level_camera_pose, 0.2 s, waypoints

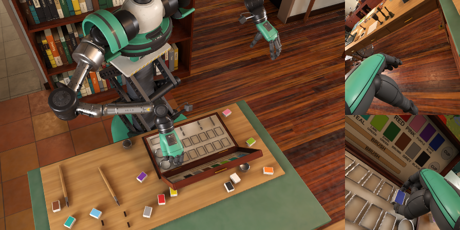R 15 1037 595, 0 100 0, 40 -1 -92, 17, tips 15 25 125, 15 68 125, 6 45 63, -10 43 56, -22 42 51. L 408 925 1084, 1 100 0, -73 1 69, 96, tips 15 12 123, 21 -106 124, 4 -106 125, -13 -107 122, -28 -104 102. Base. Camera 1075, 0 79 61, 100 0 0
R504759399500600500540499408017t500500500i500500500m500500500r500500500l500500500 L602731521501600500427501569096t500500500i500500500m500500500r500500500l500500500 B500500500

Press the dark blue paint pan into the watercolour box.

R504759399500600500540500408002t500507499i501494498r500499500l501500500
